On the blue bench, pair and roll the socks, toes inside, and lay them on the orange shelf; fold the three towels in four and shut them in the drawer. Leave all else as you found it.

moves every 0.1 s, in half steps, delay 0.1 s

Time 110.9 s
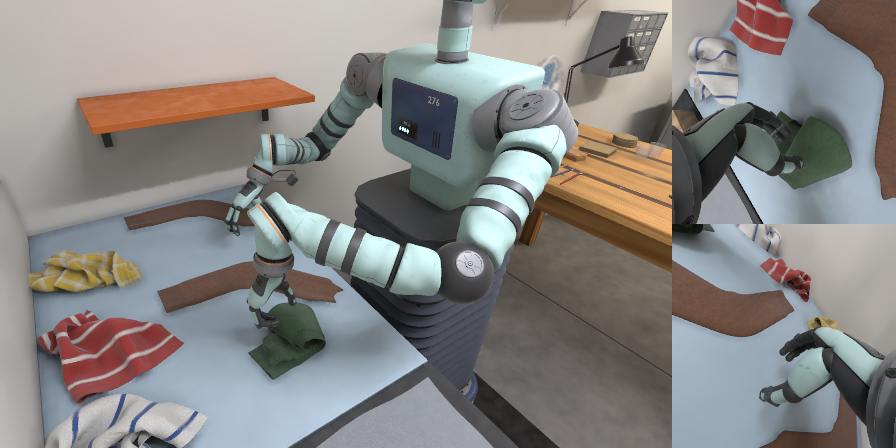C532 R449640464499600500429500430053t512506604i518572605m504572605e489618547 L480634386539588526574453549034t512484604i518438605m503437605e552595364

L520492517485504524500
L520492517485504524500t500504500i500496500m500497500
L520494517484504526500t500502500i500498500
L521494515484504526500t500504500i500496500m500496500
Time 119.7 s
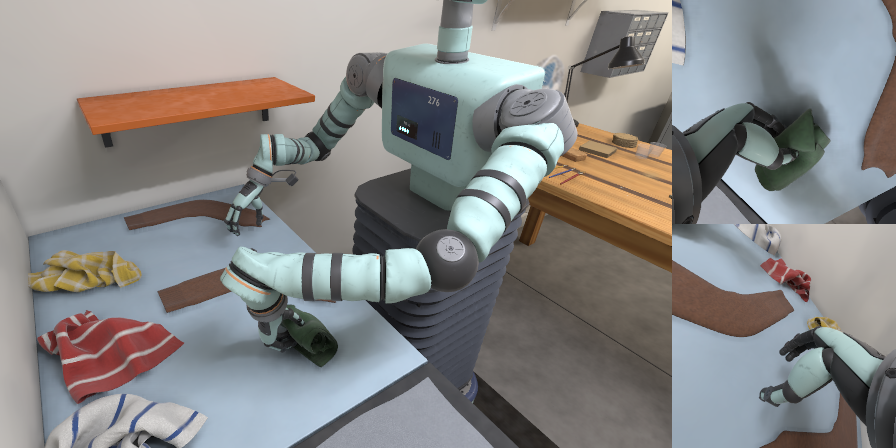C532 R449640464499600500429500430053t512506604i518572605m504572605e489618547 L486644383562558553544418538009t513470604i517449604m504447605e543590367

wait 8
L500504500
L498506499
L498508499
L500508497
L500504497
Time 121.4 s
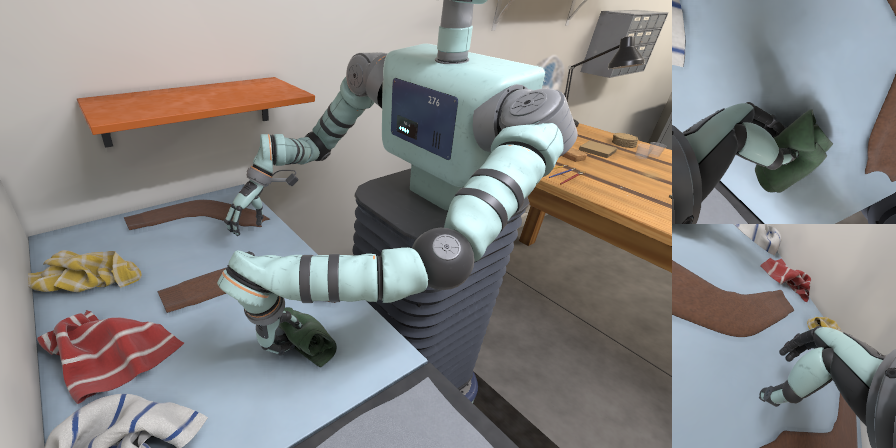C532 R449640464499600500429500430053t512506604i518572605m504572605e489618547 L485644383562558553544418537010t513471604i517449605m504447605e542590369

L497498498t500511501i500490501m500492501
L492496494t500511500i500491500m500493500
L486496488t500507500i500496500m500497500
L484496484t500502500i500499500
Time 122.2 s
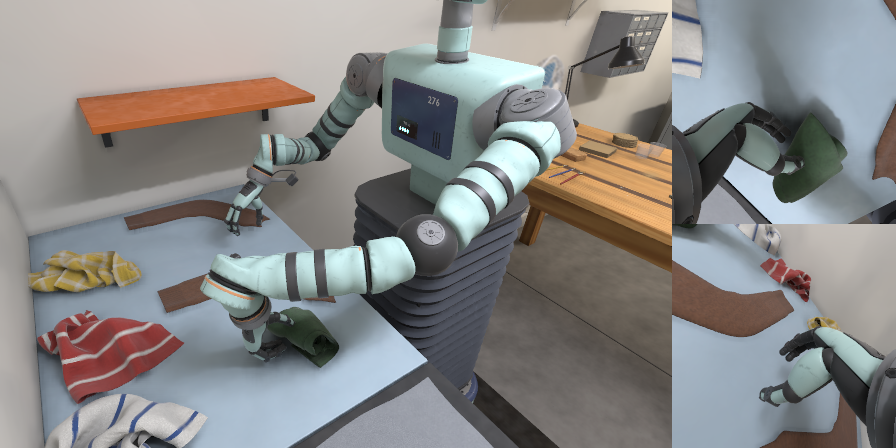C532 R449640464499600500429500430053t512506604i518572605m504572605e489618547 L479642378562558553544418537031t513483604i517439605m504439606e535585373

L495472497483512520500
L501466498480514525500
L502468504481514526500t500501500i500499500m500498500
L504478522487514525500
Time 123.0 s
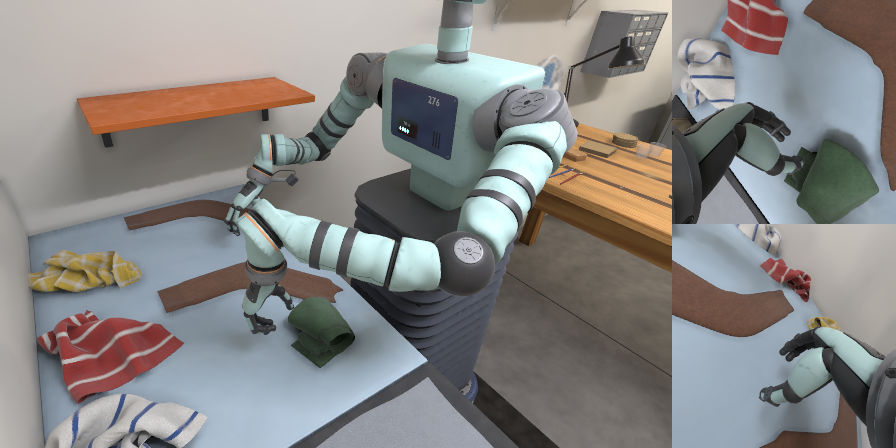C532 R449640464499600500429500430053t512506604i518572605m504572605e489618547 L479634385545585527576448538035t513484605i518436605m504436606e550590362

L510496551493518524500i500498500
L510496551491518526500t500503500i500497500m500497500
L510494551491518526500
L511496550491518523500t500503500i500497500m500497500
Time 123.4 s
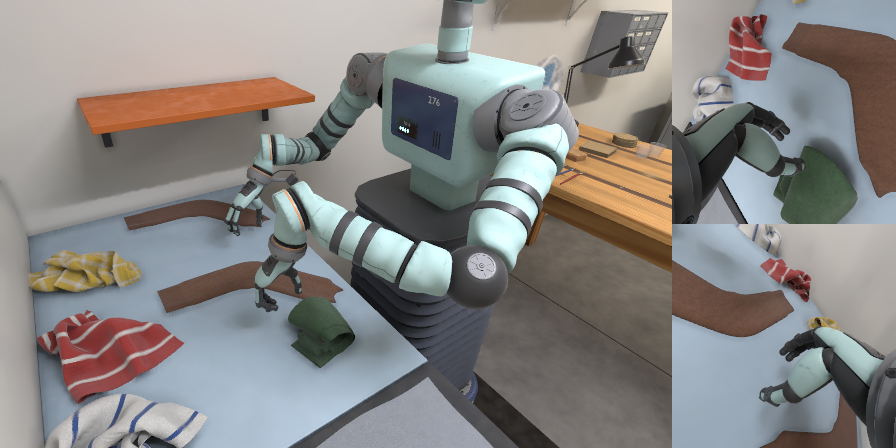C532 R449640464499600500429500430053t512506604i518572605m504572605e489618547 L481632397528595514591469528041t513488605i518434605m504433606e555595362

L511496550491520523500
L511496550493520524500t500503500i500497500m500497500
L511496550493518524500m500498500
L511496550493518524500t500504500i500497500m500497500
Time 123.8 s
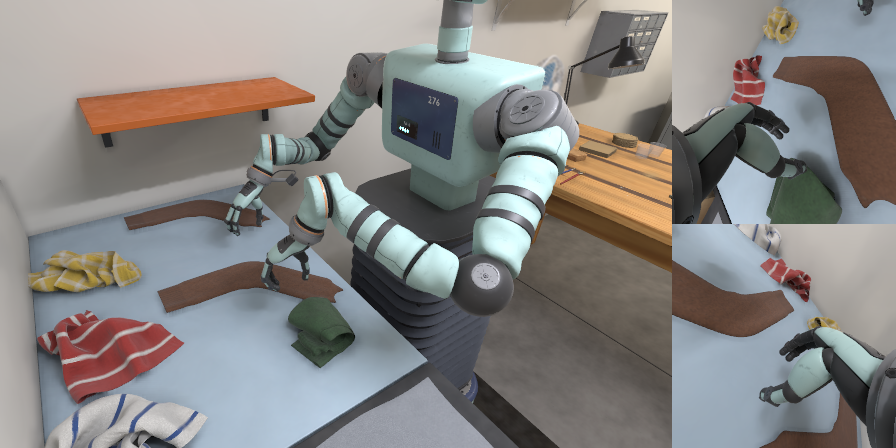C532 R449640464499600500429500430053t512506604i518572605m504572605e489618547 L482631408511599504598489516047t513491605i518431605m504430606e558600364

L511496547493516524500t500503500
L508500527495510514500i500498500
hold
L502502501
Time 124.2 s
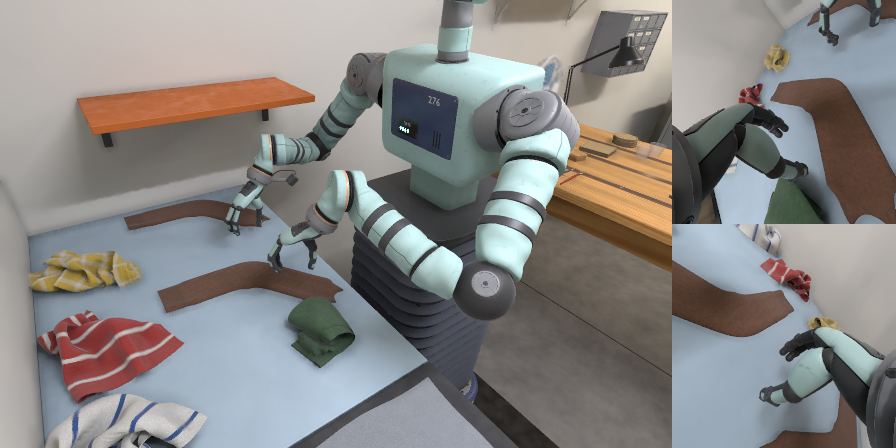C532 R449640464499600500429499430053t512506604i518572605m504572605e489618547 L483630414500600500600500508052t512493605i518429605m503429606e559603366

hold
hold
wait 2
R490508515500510500500t500497500i500503500m500503500
R476512530500522500500t500498500
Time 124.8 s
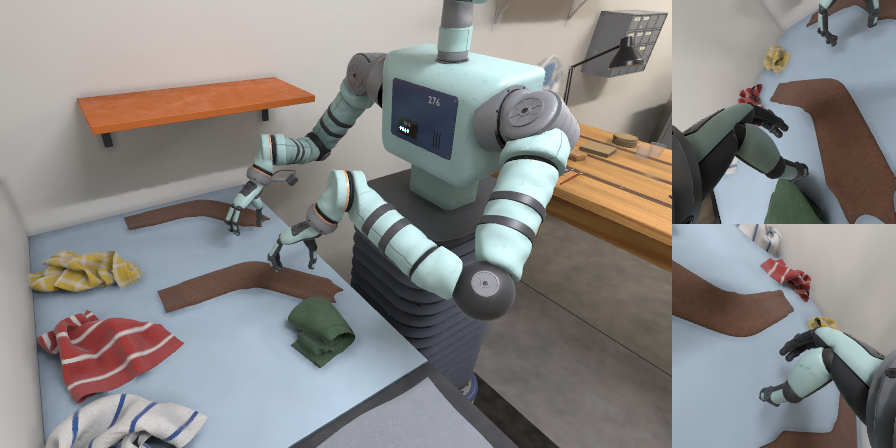C532 R448640464499600500428499431053t512506604i518572605m504572605e490618547 L483630414500600500600500508052t512493605i518428605m503428606e559603366

R473514535500528500500t500495500i500506500m500505500
R473514535500528500500t500498500i500502500m500502500
R475514536500526500500t500494500i500506500m500506500
R473512538500528500500t500497500i500502500m500502500
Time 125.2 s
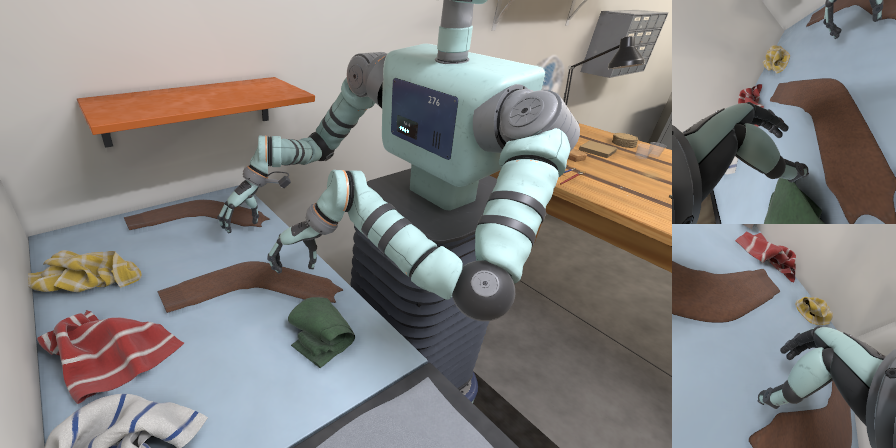C532 R442643472500600500415500447061t512503604i518577605m503576605e493619549 L483630414500600500600500508052t512493605i518428605m503428606e559603366

R468510541500530500500t500494500i500506500m500506500
R466506545502530501500t500497500i500502500m500503500
R462504547502530501500t500494500i500505500m500506500
R461504548500532500500t500497500i500502500m500503500
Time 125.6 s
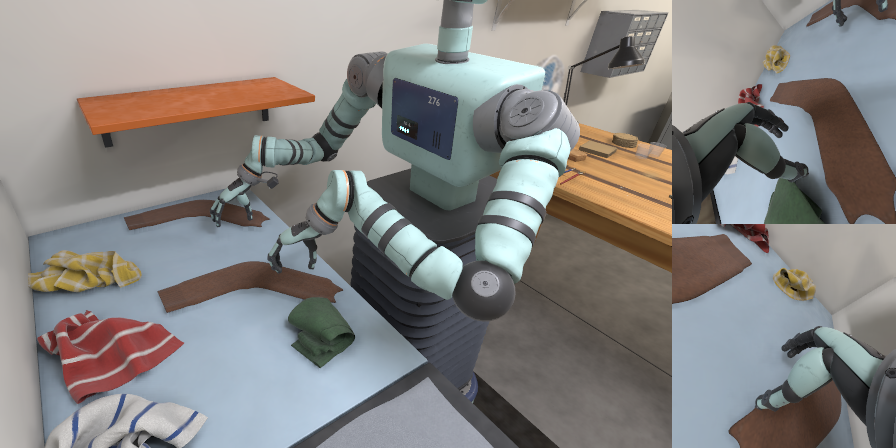C532 R434644481500600500405500468072t512497604i518582606m503582605e495620550 L483630414500600500600500508052t512493605i518428605m503428606e559603366

R464504548499532502500t501495499i500505499m500505500
R464504548500532503500t501498500i500503500m500503500
R464506548502530501500t500496499i500505499m500505500
R465506546502530501500t500497499
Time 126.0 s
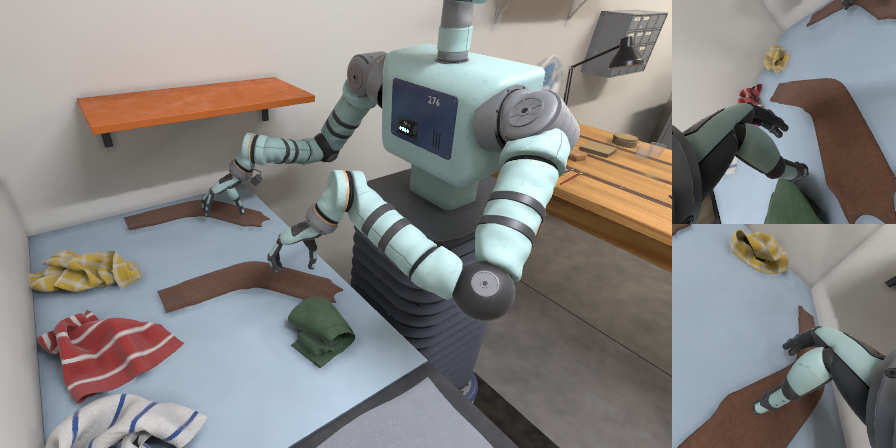C532 R425645492500600499400500492081t513492604i518588605m503587605e496620549 L483630414500600500600500508052t512493605i518428605m503428606e559603366

R469506540502524501500
R476508530500516500500
R480510525500514500500
R481512523502512501500
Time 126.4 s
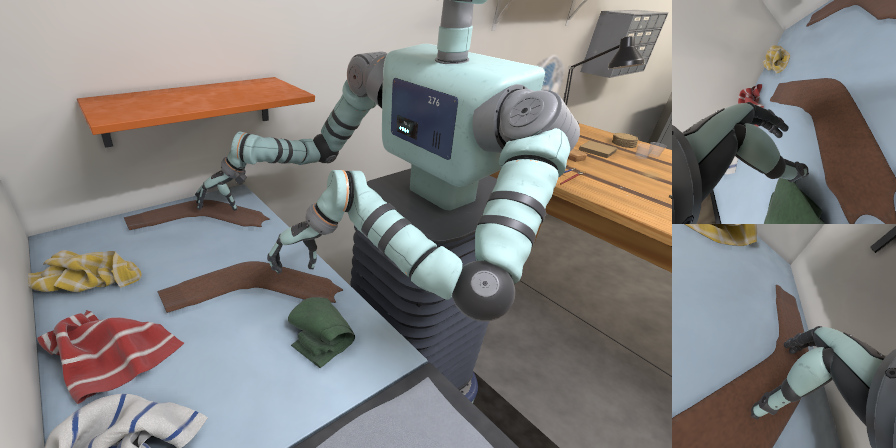C532 R419647500500600499400500508081t513489603i518589604m503590605e495620548 L483630414500600500600500508052t512493605i518428605m503428606e559603366

R490514515502508501500
R499514504
R503516500
R503514500
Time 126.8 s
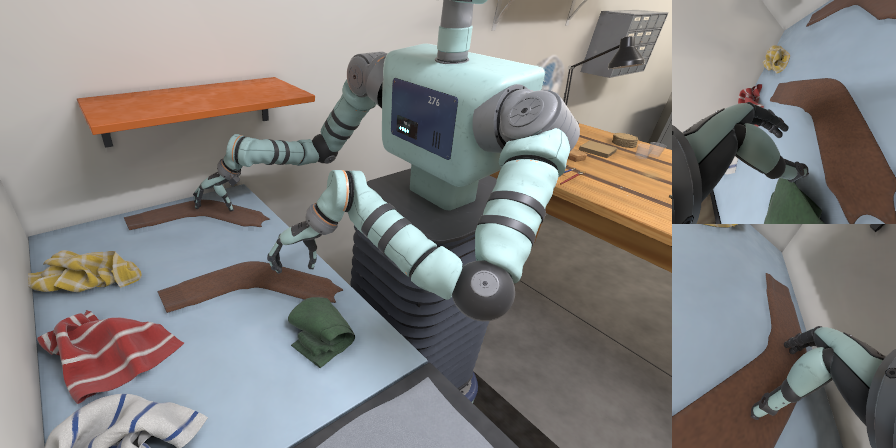C532 R417650503500600500401500513081t513489603i518589604m503590605e495620548 L483630414500600500600500508052t512493605i518428605m503428606e559603366

R502508501
hold
hold
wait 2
R506504492
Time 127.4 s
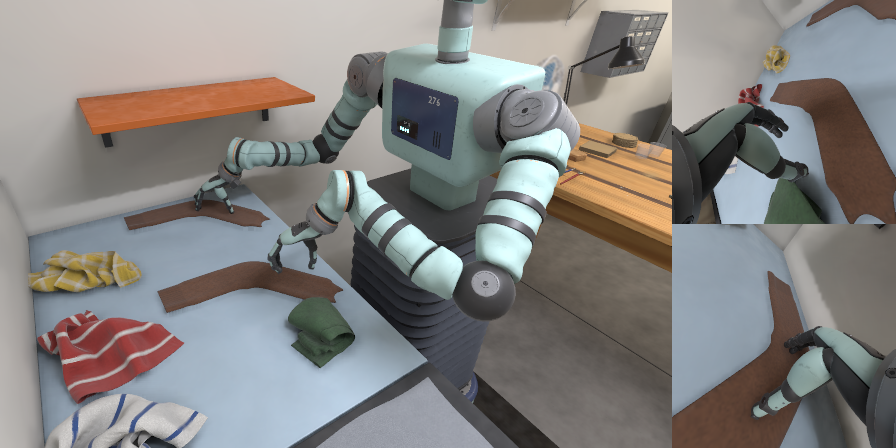C532 R417651503500600500401500513081t513489603i518589604m503590605e495620548 L483630414500600500600500508052t512493605i518428605m503428606e559603366

R513504482
R520504475
R525502469m501498500
R524502466e504508483
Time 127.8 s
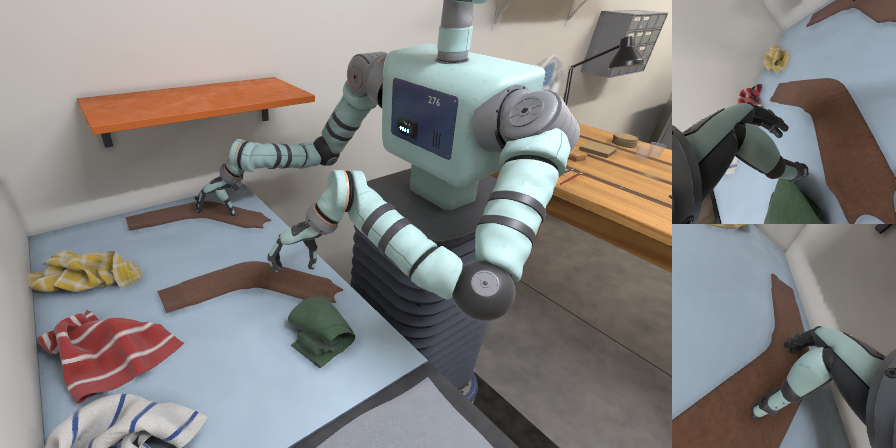C532 R420651498499600500401499513081t513489603i518590604m503591605e497623545 L483630414500600500600500508052t512493605i518428605m503428606e559603366

R524504466
R526504467m500498501
R526502467
R524502466
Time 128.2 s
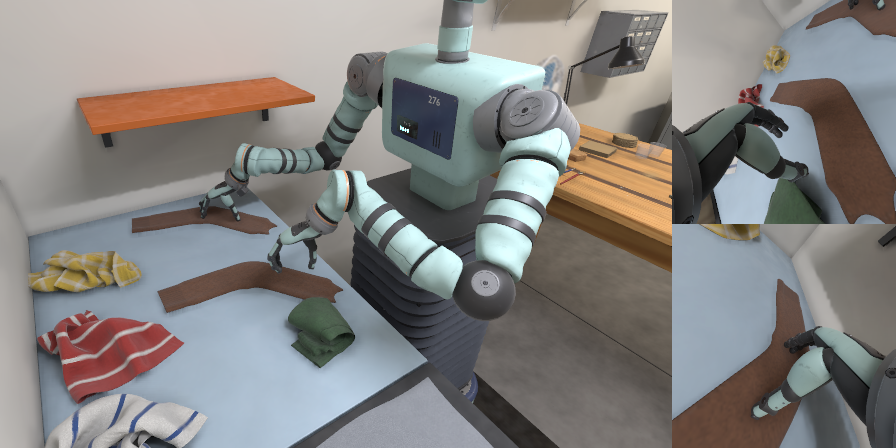C532 R425651491499600500401499513081t513489603i518590604m503591605e498625540 L483630414500600500600500508052t512493605i518428605m503428606e559603366

R524504466
R524504466
R524504466
R526504467
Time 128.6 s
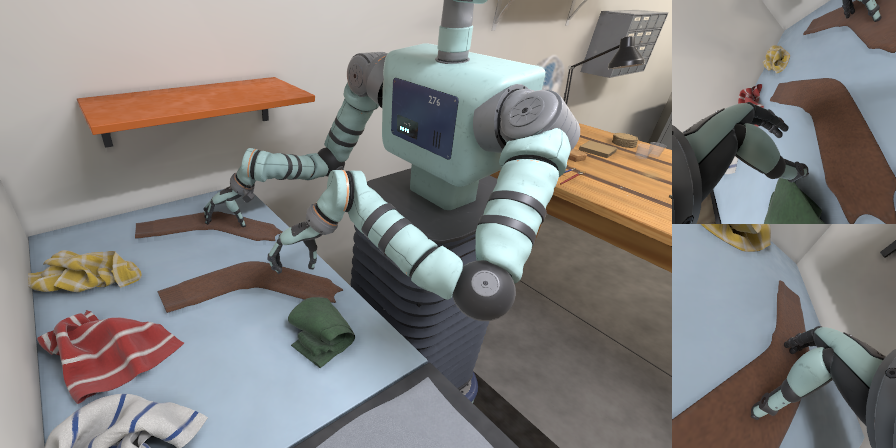C532 R430651483499600500401499513081t513489603i518590604m503590605e501627534 L483630414500600500600500508052t512493605i518428605m503428606e559603366

R526504467e507508480
R523504467
R523504467
R524504466m501497500
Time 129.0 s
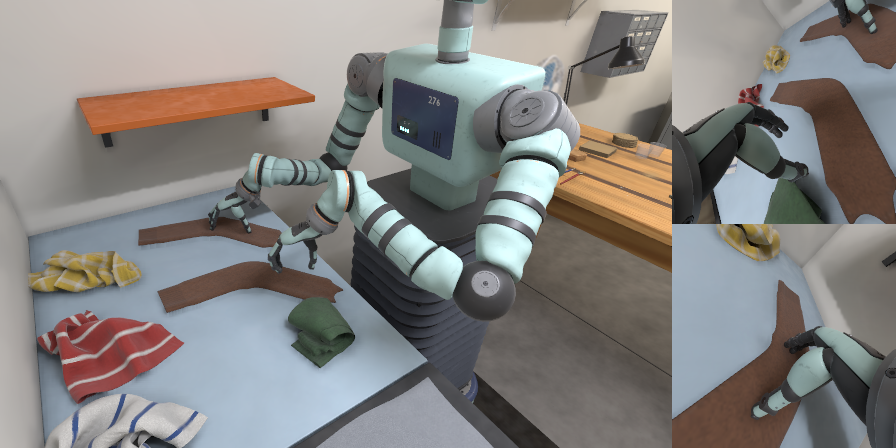C532 R435651476499600500401499513081t513489603i518590604m503590605e502629529 L483630414500600500600500508052t512493605i518428605m503428606e559603366

R526504467
R526504467m501497501
R523500467
R515488479
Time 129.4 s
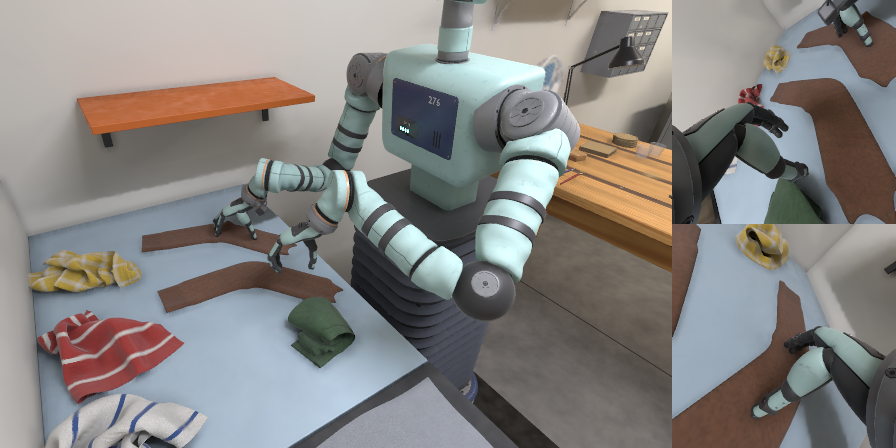C532 R440651469499600500401499513081t513489603i518590604m504589605e505630523 L483630414500600500600500508052t512493605i518428605m503428606e559603366

R507476493e496500488
R503468500m500501500e486496495
R503470500m499502499e483496496
R503482500e490498497
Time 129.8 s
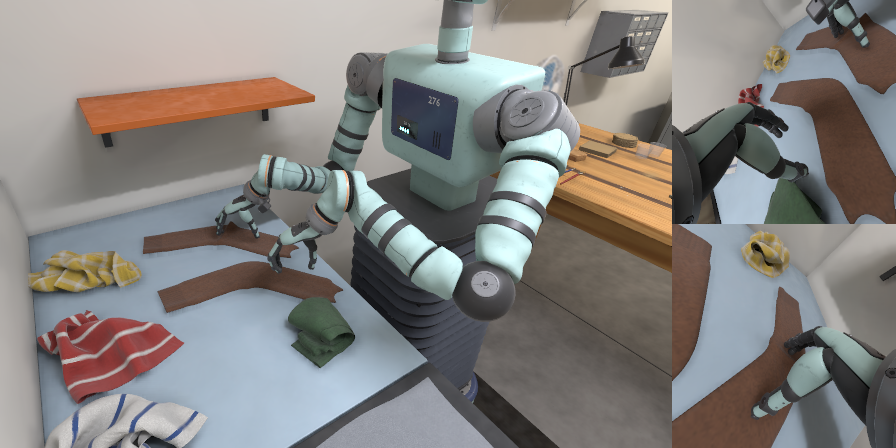C532 R441645467500600500401500513081t513489603i518590604m504588606e503630521 L483630414500600500600500508052t512493605i518428605m503428606e559603366

hold
Rm500501500
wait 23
L502500501
R502500501e501506496 Le498508499
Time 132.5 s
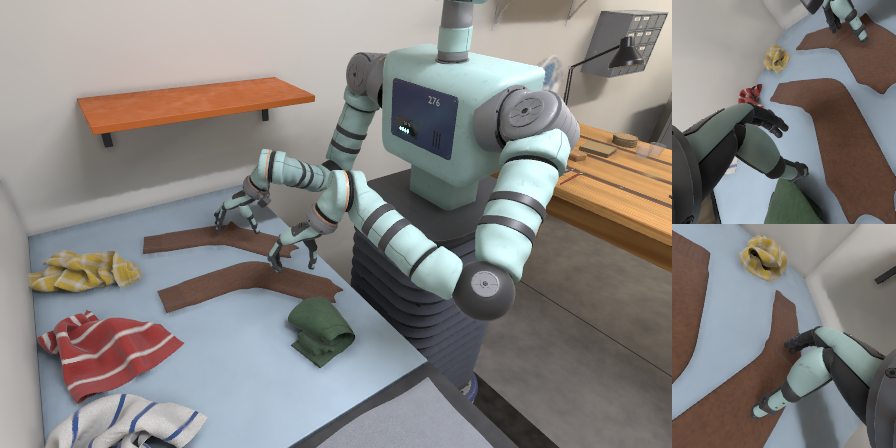C532 R441644467500600500401500513081t513489603i518590604m503590605e503630521 L483630414500600500600500508052t512493605i518428605m503428606e559603366

Re500516490 L502500501e494514498
R500500500e500526483 Le487516494
R500498500e500532476 L500498500e483518490
Re501538471 Le481524489
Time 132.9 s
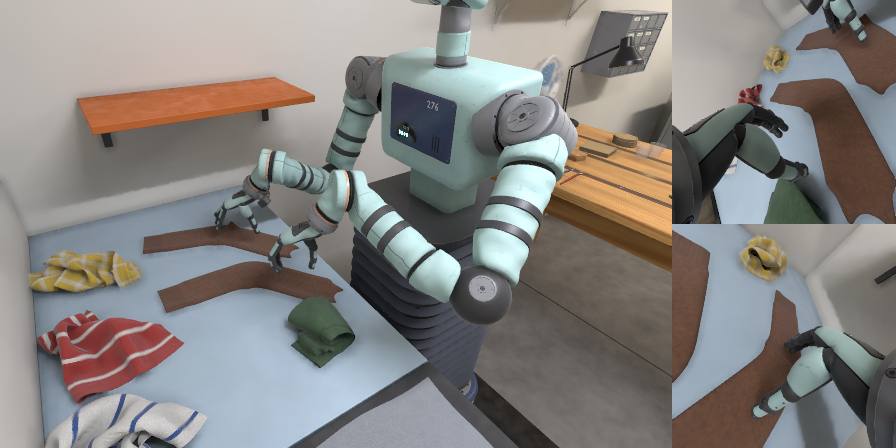C532 R441643467500600500401500513081t513489603i518590604m503590605e502635518 L483630414500600500600500508052t512493605i518428605m503428606e557606365

R503498500499500502500e500542466 Le476526488
R503500500e501544461 L502498501499500502500e473526486
Re500544456 L502500501e470524486
R500500500e499540453 Le470520486
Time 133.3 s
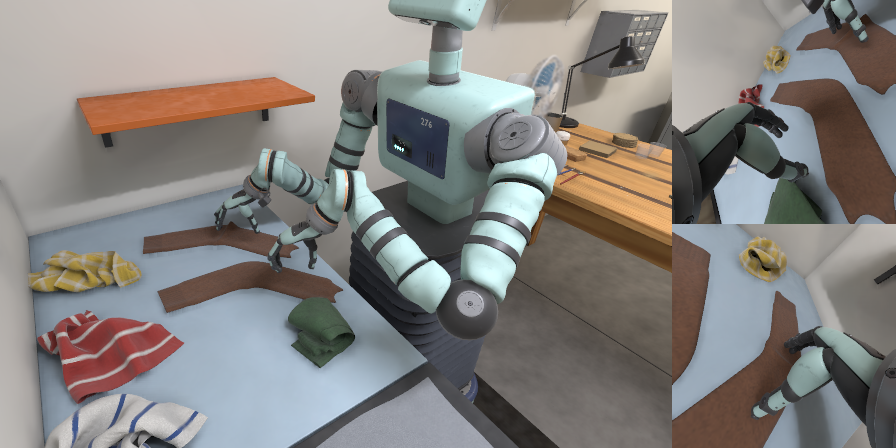C532 R441643467500600499401500513081t513489603i518590604m503590605e503644510 L483630414500600500600500508052t512493605i518428605m503428606e552612362

Re498536454 Le472518488
R502502501e498530462 L502502501e475514490
Re498522469 Le481508492
R502504501e498514479 L502502501
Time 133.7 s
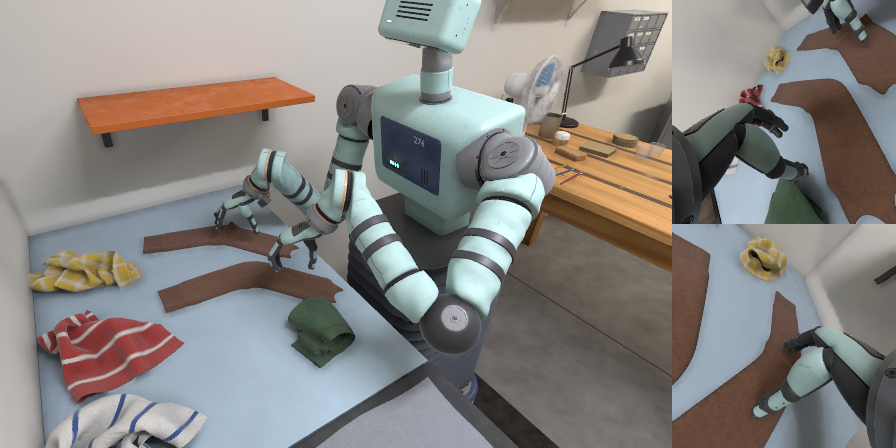C532 R441644466500600499401500513081t513489603i518590604m503590605e502651502 L483630414500600500600500508052t512493605i518428605m503428606e546616360

R502502501
hold
hold
hold
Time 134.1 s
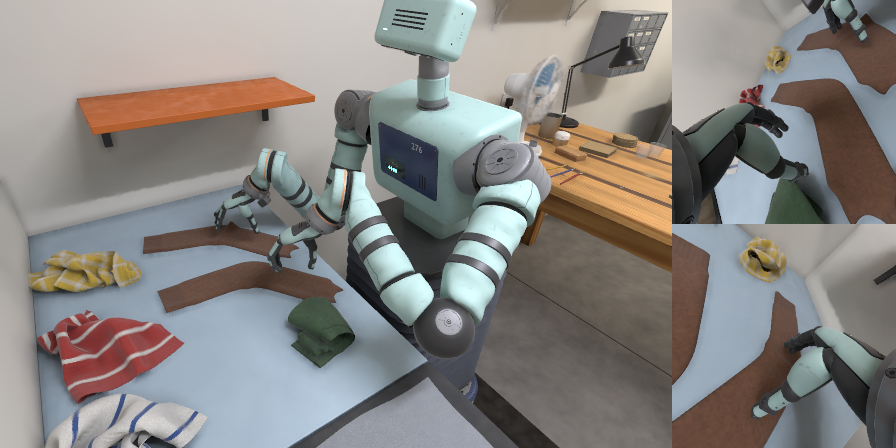C532 R441643467499600499401499513081t513489603i518590604m503590605e502652501 L483630414500600499600500508052t512493605i518428605m503428606e546616360

hold
hold
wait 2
R467502498500490500500t500504501i500496501m500496500 L492514531500510500500
R432502496501482498500t500508501i500494501m500497500 L483524562501520498500
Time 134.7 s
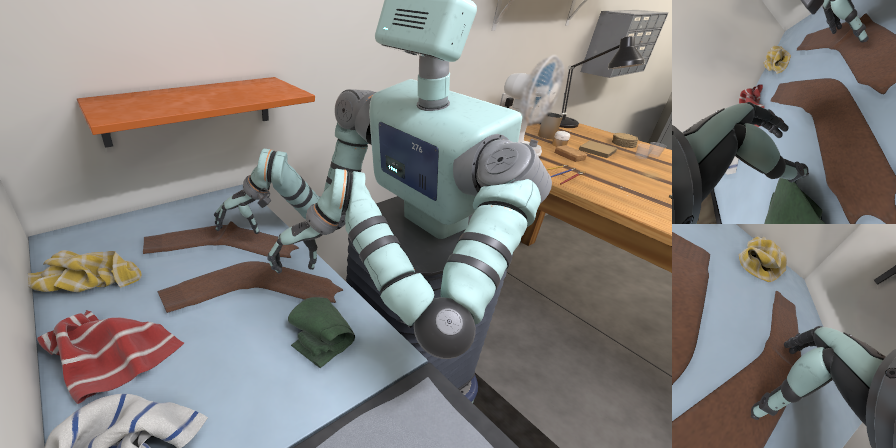C532 R440644466500600500401500512081t513489603i518589604m503590605e499652502 L483631415500600500600500507052t512493605i518428605m503428606e544617361

R419504497500480500500t500508501i500492501m500495500e419480535 L479526571501522498500
R422504496500478500500t500507501i500494500m500493500e414474552 L479526571502522501500
R422500496500478500500t500506500i500495500m500494500e422466548 L482526571502524501500
R422500496497480500500t500506500i500495500m500495500e429464541 L482526571502522501500
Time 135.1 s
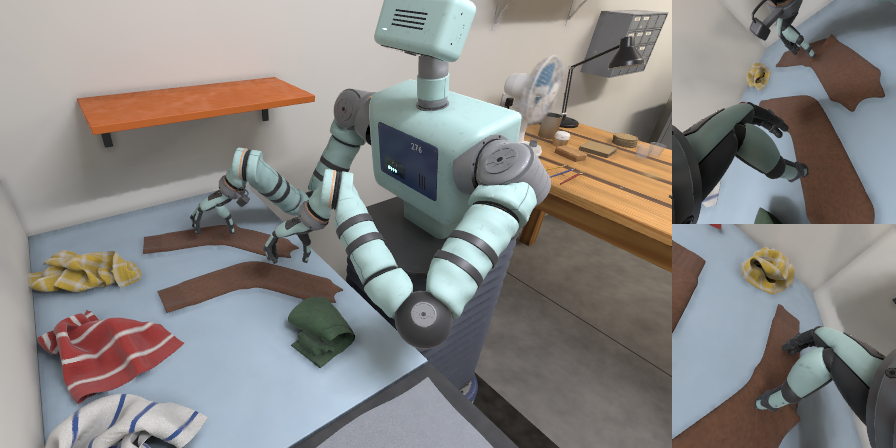C532 R423644465501600501400501496071t513498604i518580605m504583605e482646510 L478636430500600500599500490052t512493605i518428605m503428606e537621371

R427502495497480500500i500495500m500495500e439464538 L480526569500520503500
R433506494498480503500t500504500i500495500m500495500 L477526570500520503500
R436508494498480503500m500495500 L476522571502518501500
R436508494498480503500t500504500m500499500 L477522570502518501500
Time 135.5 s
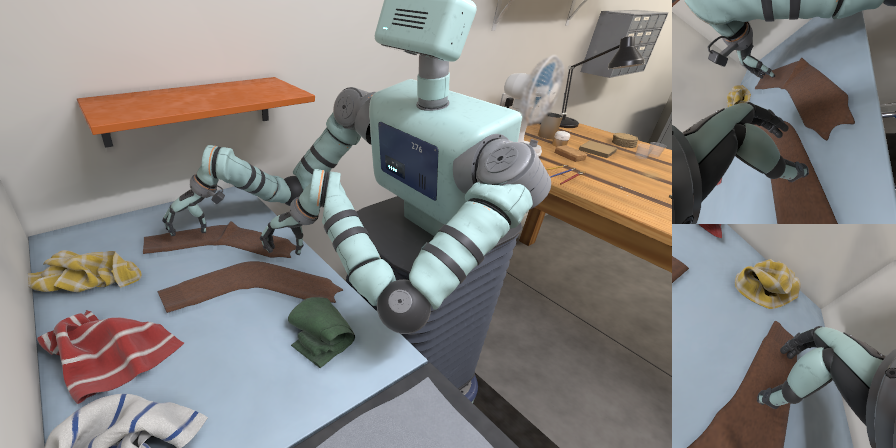C532 R405645464501600501402501479058t513504604i518574605m504576605e470638517 L472642448500600500596500473052t512493605i518428605m503428606e531623381

R436506494498480503500t500508500i500495500m500498500 L476524569500518503500
R441508493498482503500t500501500i500499500m500499500 L476524564502516504500
R463510496498488503500t500505500i500496500m500497500 L487520540502510501500
R490514497t500498500i500501500m500497500 L499516512
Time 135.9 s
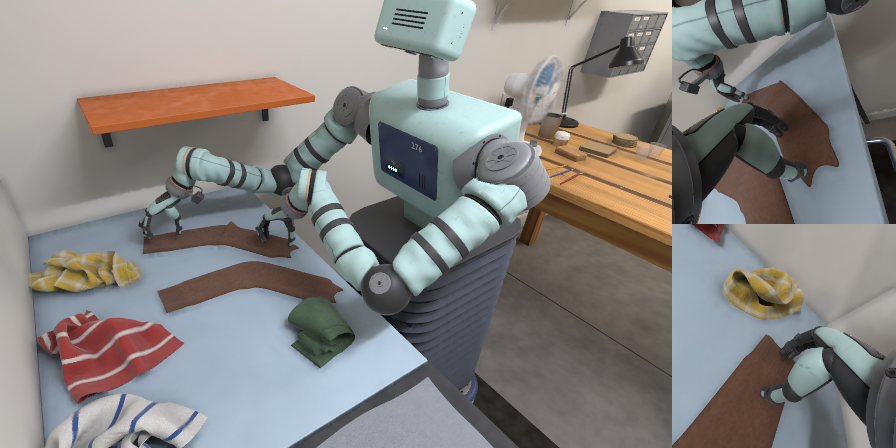C532 R393647463499600500405499468052t513509604i518571605m504575605e464633518 L467646461499600501593501462052t512493605i518428605m503428606e526623390

R501514498 L503514500
R504514498 L502516497
R503516500t500498500 L503518500
R502516501t500502500i500498500m500497500 L503516500t500497500i500502500m500502500
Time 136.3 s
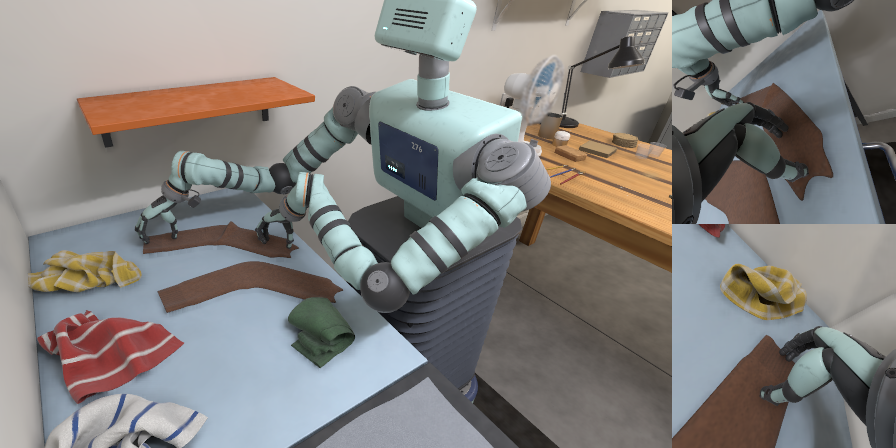C532 R393650462499600499406499467052t513508604i518572605m504572605e465633519 L467650461499600501592501462052t512493605i518428605m503428606e527624391

R504510501t500505500i500497500m500499500 L500510500t500496500i500503500
R506508502t500510500i500494500m500497500 L497506500t501491500i500506500m500503500
R506508502t501515498i500490499m500495499 L496506502t501486498i500509499m500506499
R506508502t501515498 L496506502t501486498i500509499m500506499
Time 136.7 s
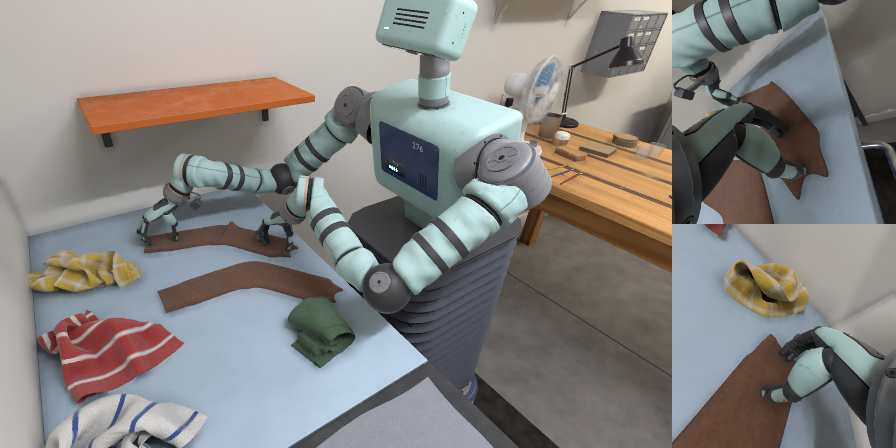C532 R393651463499600499406498467045t513511604i518568605m504570605e465634519 L467651461499600501592501462045t513489605i518432605m504431605e527624391

Rt501513498i500492499m500494499 L496506502t501487498i500509499m500506499
R505506503t501510499i500493500m500494500 L497504500t500491499i500508500m500506500
R508506503t500507499m500494500 L497504500t500493499i500508499m500506500
Rt500506499i500494499m500495500 L497504500t500494499i500507499m500505500
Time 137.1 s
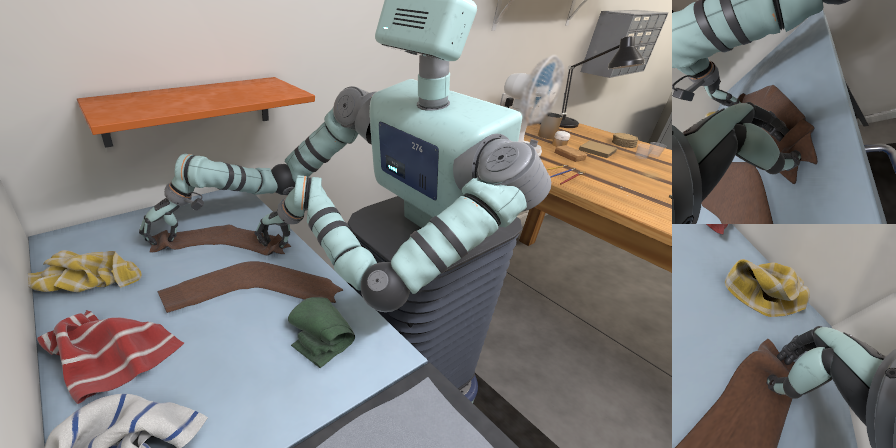C532 R394651463498600499406498467023t514525603i518558604m504563604e466634520 L466651462499600501592501462022t514474603i518441605m504438604e527624392

R506506502t500506499i500494499m500495500 L497504500500500500500t500495499i500507499m500505500
R508506503t500506499m500496500 L497504500t500495499i500506499m500504500
R508504503i500496500m500496500 L497502500i500505499m500504500
R506504502t500505499i500496500m500497500 L497502500t500496499i500505499m500503500
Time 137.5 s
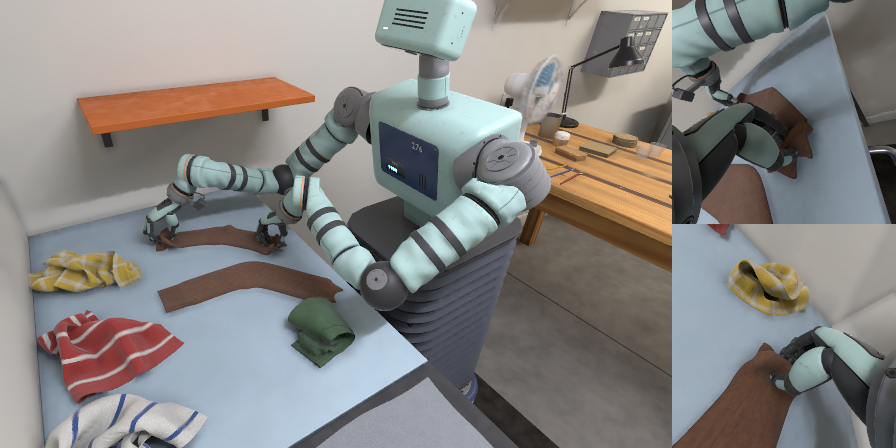C532 R395651463498600499406498467011t514531602i518552604m504557604e467635521 L465651462499600501592502462010t514469602i517447604m504445604e526624392

R506504502t500504499m500497500 L497502500m500503500
R508504503t500504499i500497499m500497500 L498502503t500497500i500504500
R508504503t500504499i500497499 L498502503t500497500m500502500
R506504502t500504499m500498500 L497502500t500496499i500504499m500502500
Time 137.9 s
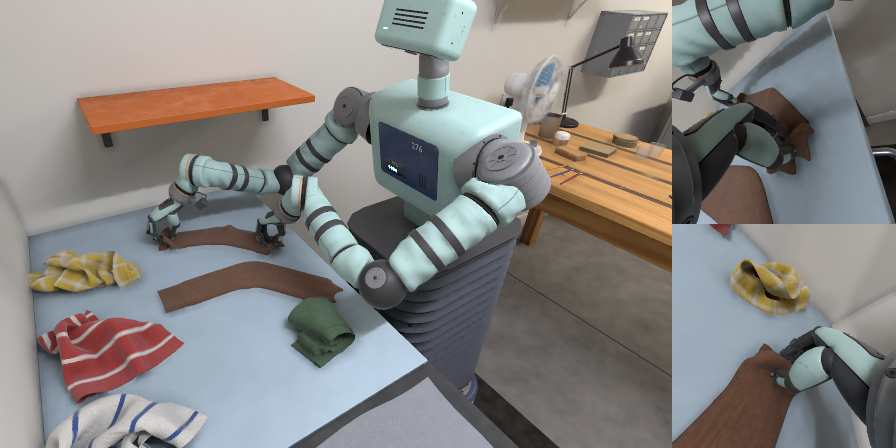C532 R396651464498600499406498467005t514534601i518549603m504553604e467636521 L464651463499600501592501462005t513467602i517450604m504448604e526623393

R506504502t500504499i499497499m500498500 L497502500t501495499i500504499m500502500
R507504500 L496502502i500504499m500502500
R507504500t500504499 L496502502i500504499m500502500
R506504502i500496499m500499500 Lt501494498i500505499m500502500
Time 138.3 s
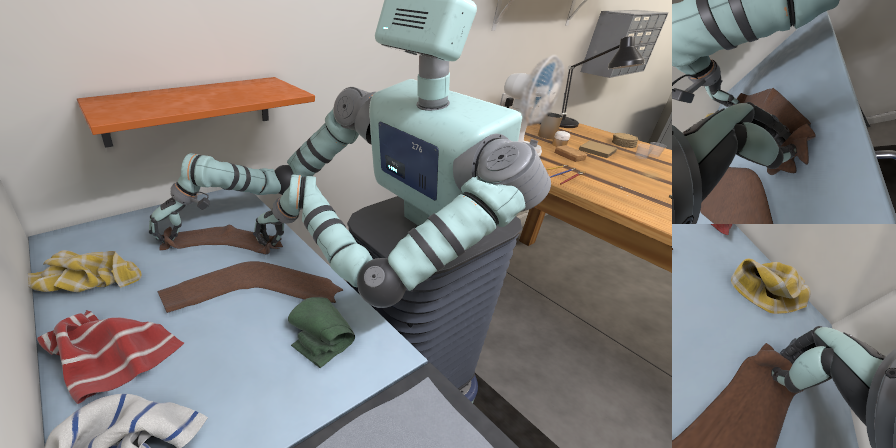C532 R397651464498600499406498467003t514535602i517549603m504551603e468636521 L463651463499600501592501462003t513466602i518451604m504450604e525623393

L500502500m500502500
Rt500504499 Lm500502500
Ri500495499m500498500 Lt500493498i499506499
Li499506498m500502499
Rt500505498
Ri500495499 Lt501492497m500503499
Li500506498
hold
R504504501t500506498i500495498m500498500
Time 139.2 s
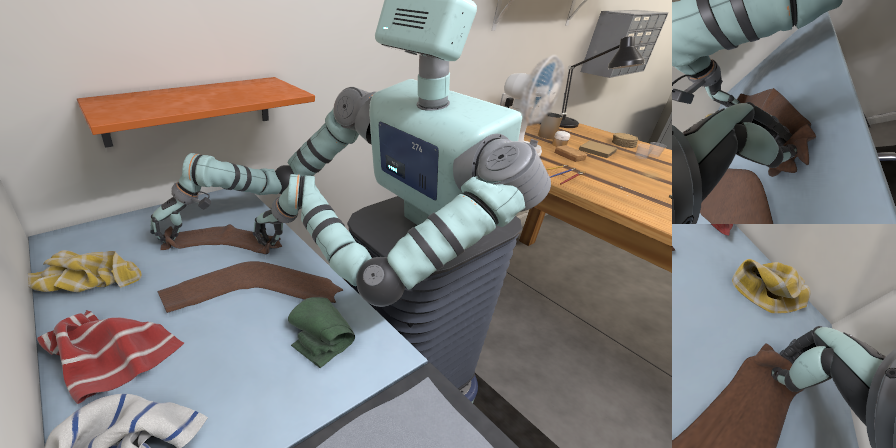C532 R398651464498600499406498467002t514535602i518548604m504550604e468636522 L462651463499600501592501462002t513467603i518452604m504452604e525623394

R507494497 L503492500
R506484495 L503482500
R506478492i499495498 L504480498t501491497
R509478487 L507480497
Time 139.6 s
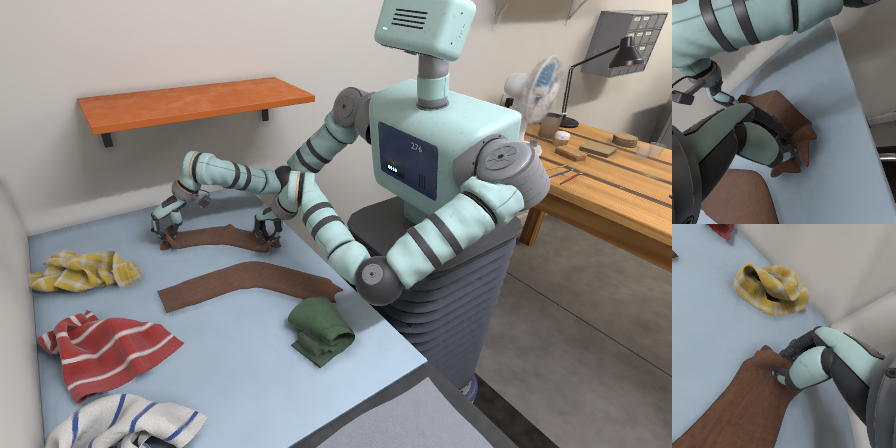C532 R398648463499600499406498467001t514535602i518548604m504549604e467636520 L462648463499600501592501462002t513467603i518452605m504452604e524622393

R516480477501498498500 L511480495500496500500
R522482466501496498500 L513482492500492500500i499507497m500503499
R523484460 L513484492500492500500
R523484460500496500500 L515484493498492499500
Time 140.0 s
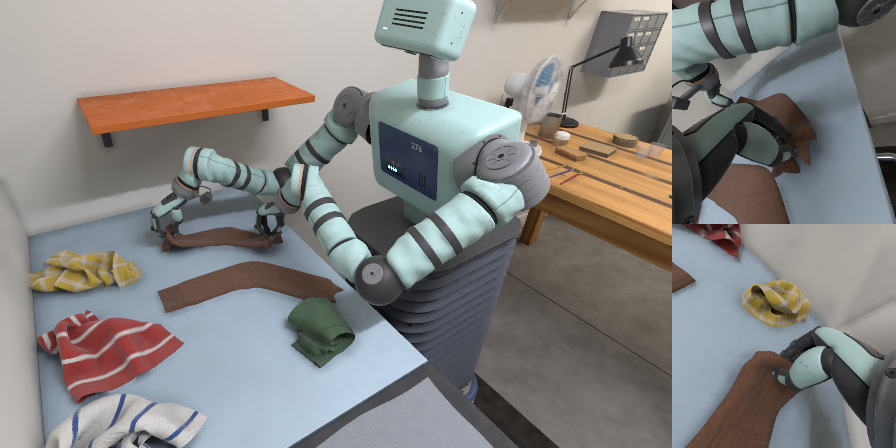C532 R402644457499600500406499465001t513535602i517548604m504549604e467635515 L464643461499600501594501466001t513467603i517452604m504452604e524621392

R522484462501496498500 L516484494498492499500i500507498
R522484462501496498500 L516486494500492500500
R523484460 L515486493500494500500
R524480463500498500500 L516482492500494497500
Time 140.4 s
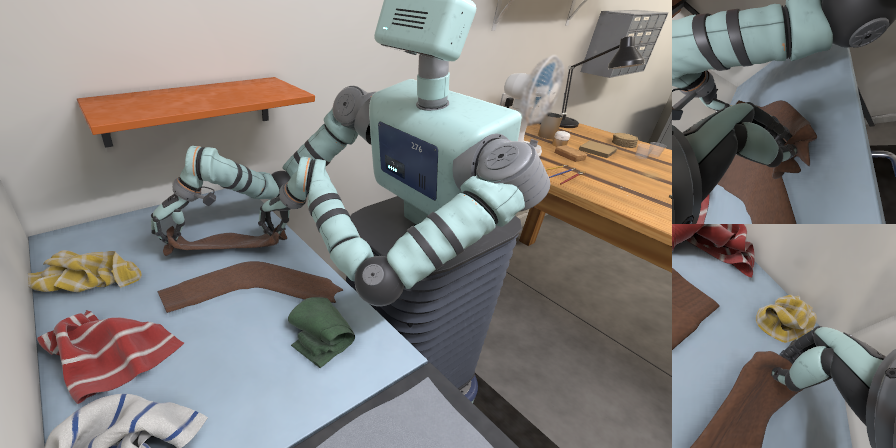C532 R407640448500600500407500462001t513535602i517548604m504549604e466635508 L467640460499600500596501471001t513467603i517452605m504453604e524621392

R522470469 L517472490e487474484
R519462474 L517462490i500507497e481456472
R517458476 L518458488e481458474
R520456475 L518456488e484454474
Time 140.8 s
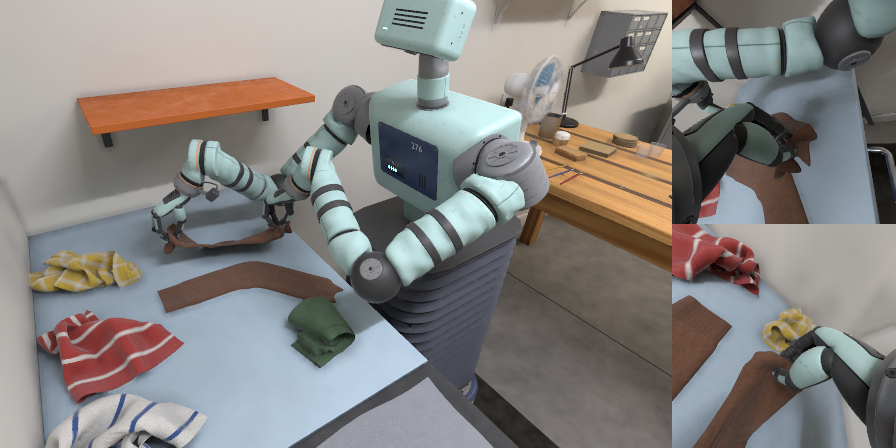C532 R411632441500600500408500462001t513535602i517548604m504549604e465633500 L471632458500600500596500473001t513467603i518452605m504453604e521614387

R520456475 L520456489e482446473
R518456478 L520456489e487452476
R516458487500498500500 L520458485500502500500
R517456493500496500500 L521456481500504500500
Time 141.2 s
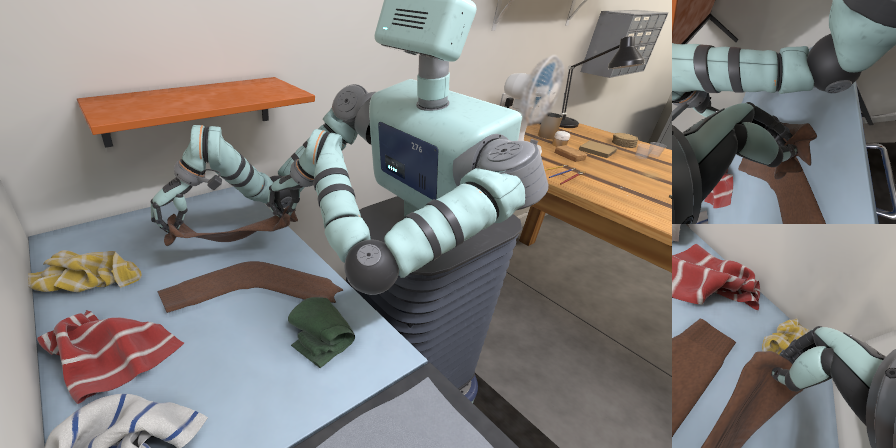C532 R415622437500600500408500461001t513535602i517548604m504549604e465630491 L475622455500600500596500472001t513467603i518452605m504453604e519604382

R518456496500494500500e497484466 L521456481500504500500
R518462496500494500500e499486470 L521464481500504500500
R517490493500494500500e503496485 L519492477500504500500
R516516487500492500500 L518518471498504499500
